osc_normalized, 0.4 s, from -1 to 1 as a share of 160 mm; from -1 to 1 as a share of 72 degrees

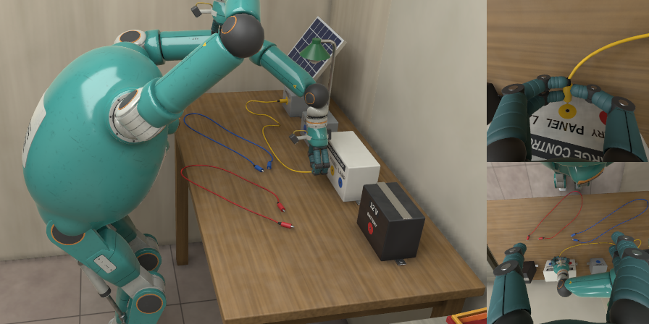R 301 -47 393, 0 0 -100, 0 100 0, 126, tips 0 -75 146, 12 74 147, -12 74 147. L 585 -119 40, 5 -20 -98, 2 98 -20, 5, tips 0 12 129, 12 -9 130, -12 -11 131. Base. Camera 8 -1537 952, 21 84 -51, 98 -21 5

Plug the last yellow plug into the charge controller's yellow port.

[0.000, 0.000, 0.000, 0.000, 0.000, 0.000, -1.00, 0.000, 0.000, 0.000, 0.000, 0.000, 0.000, 0.000, 0.000, 0.000, 0.093, 0.008, 0.002, -0.007, -0.003, 0.006, 1.00, 0.000, 0.000, 0.000, 0.000, 0.000, 0.000, 0.000, 0.000, 0.000, 0.000, 0.000, 0.000]
